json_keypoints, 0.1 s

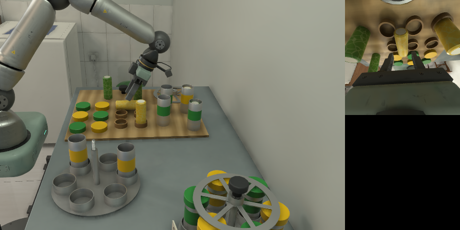R 467 98 935, -49 0 -87, 1 -100 0, 50. Base. Camera 466 -972 1414, 14 87 -47, 99 -13 5
{"arm": {"points": [524.8, 98.7, 1039.9, 466.3, 133.2, 935.0, 466.7, 63.4, 935.0]}, "base": [0.0, 0.0, 0.000]}

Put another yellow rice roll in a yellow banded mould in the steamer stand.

{"arm": {"points": [524.8, 98.6, 1028.2, 466.7, 133.0, 923.0, 467.1, 63.2, 923.1]}}
